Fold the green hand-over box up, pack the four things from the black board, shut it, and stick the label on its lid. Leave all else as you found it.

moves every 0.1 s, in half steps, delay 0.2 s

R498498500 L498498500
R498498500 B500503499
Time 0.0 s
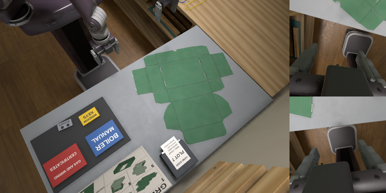C571 R461666361501600500422500437094e429547369 L531651413501600500422500437094e492537427

B501512498
L498498502 B503524496
B505536494
B505546493
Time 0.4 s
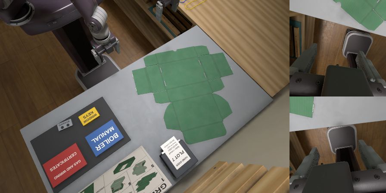C571 R463666362501600500422501438094e433547372 L534650414501600500422501438094e497537430

B506553492
B507558491
B507561490
B507561490
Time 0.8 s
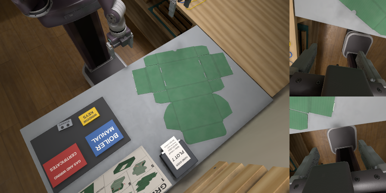C571 R482666373501600500420500439094e451547383 L554651423500600500420500440094e516537439

B507558490
B507553491
B506546493
B504537494
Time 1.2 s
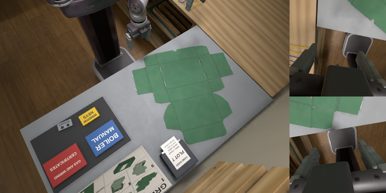C571 R502666385500600500419500442094e471547395 L575651432500600500419500442094e537537449

B502525496
B501513498
hold
hold
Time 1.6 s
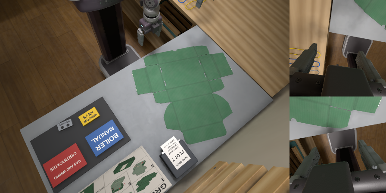C571 R512666390500600500418500443094e480547400 L585651436500600500418500443094e547537453

hold
hold
hold
hold
